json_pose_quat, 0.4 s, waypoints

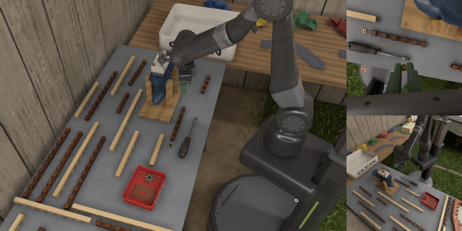R 478 96 205, 0 0 -100, 66 -75 0, 9. Base. Camera -104 866 1115, 43 -52 -74, -77 -64 0
{"arm": {"position": [0.478, 0.096, 0.205], "rotation": [0.000, 0.936, 0.352, 0.001], "gripper": 0.009}, "base": [0.000, 0.000, 0.000]}

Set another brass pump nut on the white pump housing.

{"arm": {"position": [0.557, 0.069, 0.292], "rotation": [-0.001, 0.784, 0.621, -0.001], "gripper": 0.000}}
